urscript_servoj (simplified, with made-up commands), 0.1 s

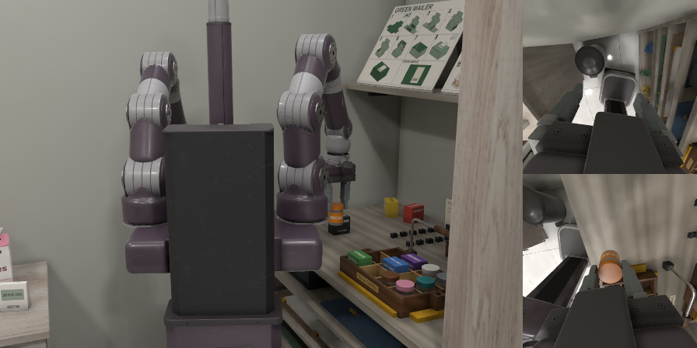R joints 28 -6 29 124 1 33 -48, 284 -305 156, 0 1 -100, 34 -94 -1, 42. L joints -4 18 22 102 0 38 4, 430 163 132, 0 0 -100, 0 -100 0, 94. Torso joints 724. Base. Camera -1270 -67 605, 97 -2 -22, -2 -100 -1
right: servoj([0.4877, -0.1129, 0.5131, 2.1659, 0.0169, 0.5786, -0.8443])
right: rq_move(142)
left: servoj([-0.0690, 0.3105, 0.3842, 1.7836, 0.0017, 0.6655, 0.0676])
left: rq_move(0)
set_torso([0.724])
set_base([0.000, 0.000, 0.0000])

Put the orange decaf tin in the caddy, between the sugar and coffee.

right: servoj([0.7149, -0.1732, 0.4620, 2.2971, -0.0097, 0.5653, -1.0536])
right: rq_move(152)
left: servoj([-0.0696, 0.2829, 0.4459, 1.7445, 0.0002, 0.6692, 0.0694])
set_torso([0.726])
set_base([0.000, 0.000, 0.0003])
